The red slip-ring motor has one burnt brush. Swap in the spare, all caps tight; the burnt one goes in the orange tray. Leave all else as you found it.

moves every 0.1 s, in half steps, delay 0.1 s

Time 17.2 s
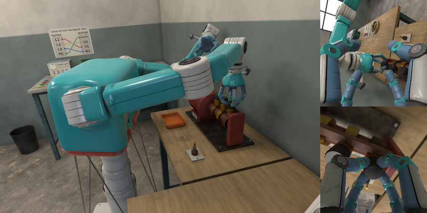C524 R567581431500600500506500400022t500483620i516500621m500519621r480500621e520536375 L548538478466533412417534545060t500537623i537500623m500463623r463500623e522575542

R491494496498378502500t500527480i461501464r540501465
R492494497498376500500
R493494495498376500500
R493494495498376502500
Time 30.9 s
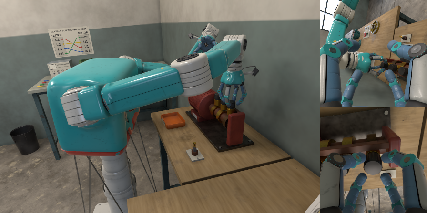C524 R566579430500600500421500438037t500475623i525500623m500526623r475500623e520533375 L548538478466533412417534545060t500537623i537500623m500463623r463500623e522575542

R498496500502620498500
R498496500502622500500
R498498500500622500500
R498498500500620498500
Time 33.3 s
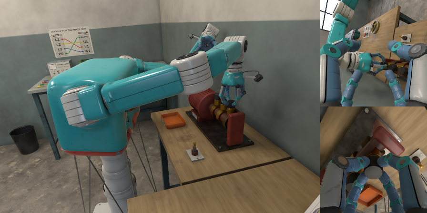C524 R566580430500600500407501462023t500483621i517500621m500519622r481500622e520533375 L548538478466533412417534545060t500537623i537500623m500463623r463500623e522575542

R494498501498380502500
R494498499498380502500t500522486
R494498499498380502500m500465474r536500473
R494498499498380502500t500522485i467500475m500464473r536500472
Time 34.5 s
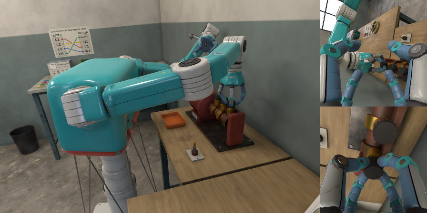C524 R566580430500600500600500491022t500483621i517500621m500519622r481500622e521537375 L548538478466533412417534545060t500537623i537500623m500463623r463500623e522575542

R498498500498380500500
R498496500498398500500
R498492500498442500500
R498490500
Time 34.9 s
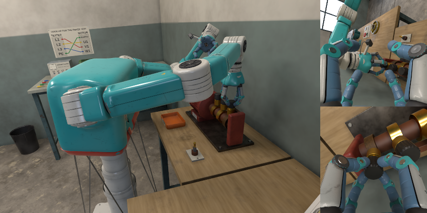C524 R566580430500600500577500563022t500483621i517500621m500519622r481500622e521538375 L548538478466533412417534545060t500537623i537500623m500463623r463500623e522575542

R498488500t500519489i471500480m499467477r533500477
R498488500t500515492i476500485m499472483r528500482
Rm499472483
Rm499472483
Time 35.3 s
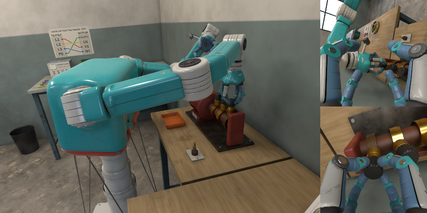C524 R566578430500600500575500566023t500483621i517500621m500519622r480500622e520537375 L548538478466533412417534545060t500537623i537500623m500463623r463500623e522575542

Rm499472483
Rm499473483
R498494500i476501486m498473484 L498500498502500502500t500493500i493500500m500507500r507500500
R498490500t500515492m498473484 L502504490504496509500t500487500i488500500m500512500r512500500
R498482500m498473484r528501483 L506512479507494518500t500487500i488500500m500512500r512500500
R498470498500502500500m498473483r528501483 L511522463514490525500t500495499i494500499m500506499r506500499
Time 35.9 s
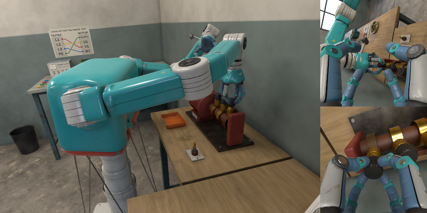C524 R566577430500600500575500566023t500483621i517500622m500519622r480500622e520536375 L549539477466534412415529544044t500528624i529500624m500471624r471500624e522575541

R498460489501510496500i477501486m498473483r528501483 L515530452521486530500t500486494i479500491m500521491r521500491
R495458471500528488500t500513493i477501486m498473484r527501483 L517536442531482532500t500497500i495500500m500505500r505500500
R491462448502548478500i477501487m498474484 L517536438539480531500t500488495i484500493m500516493r516500493
R490468421508572469500i478501487m498474484r527501484 L517532442548476527500t500504503i506500504m500494504r494500504
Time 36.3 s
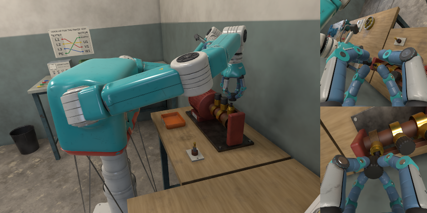C524 R566570426506600499584495554023t500483621i517500622m500519622r480500622e519531368 L553547466467542415407502537021t500518621i516500620m500484620r484500620e524572536

R489474403515588462500i478501487m498474485r526501484 L516528448555472524500t500504502i505500503m500495503r495500503
R487476392522596457500t500515492i477501486m498473483r528501483 L514526454557470521500t500506503
R487476392529598454500t500517490i473501483m498470480r531501480 L512524455558468517500
R487478390537596454500t500519488i471501480m498467477r533501476 L512524455556464514500
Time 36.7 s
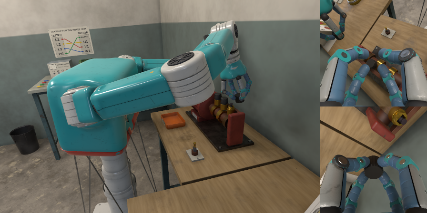C524 R564565405534594498594466491023t500483621i517500622m500519622r481500622e510529341 L557554455473568431404474512027t500520623i520500623m500480623r480500623e528560529

R485480390545592453500t500520488i470501479m498466476r534501475 L511524453555460510500e511434449
R486480388553588453500i470501479m498466476r534501475 L512524453554458506500e506432446
R487480394557580453500i470501479m498466475r534501475 L512524453552456503500e502436433
R489482404557568457500i470501479m498466475r534501475 L511526453551454501500e497436424
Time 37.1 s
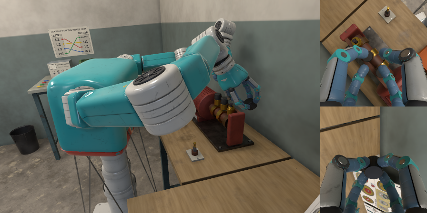C524 R563561381562578495549455425023t500483621i517500621m500519622r481500622e493531319 L560560446484589458409470472027t500521623i520500623m500480623r480500623e530546517

R492486421549554464500i470501479m498466475r534501475 L513526452547452498500e491446417
R493488448535536474500i470501479m498466476r534501475 L514526454542452493500
R495492471521520485500t500518489i472501481m498467477r533501477 L512526455536452492500
R498496487509508494500t500512493i479501488m497475485r526501484 L509524461530456493500
